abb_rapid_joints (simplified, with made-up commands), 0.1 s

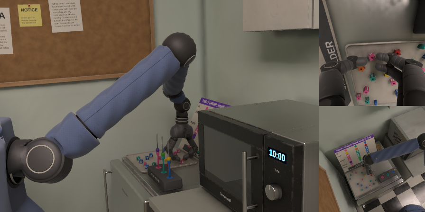R joints -24 131 0 98 -54 35 13, 661 -675 23, -1 6 -100, -27 96 6, 18, tips 0 -22 158, 15 19 160, -15 19 160. Torso joints 481. Base. Camera -1040 -617 597, 98 2 -18, 1 -100 -5
MoveAbsJ [-23.6,130.5,0.2,98.4,-54.0,34.8,12.8], v10, fine, tool0;
g_MoveTo 18.3;
Set_thumb [0.0,-21.5,158.4];
Set_index [15.2,19.1,159.9];
Set_middle [-15.2,19.5,160.0];
Set_torso [481.3];
Set_base [0.0,0.0,0.0];

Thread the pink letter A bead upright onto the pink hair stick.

MoveAbsJ [-24.3,130.0,0.4,98.7,-53.4,33.7,13.2], v100, fine, tool0;
g_MoveTo 18.4;
Set_thumb [0.0,-21.7,158.4];
Set_index [15.2,18.7,159.5];
Set_middle [-15.2,19.7,160.0];
Set_base [-0.1,0.0,0.0];
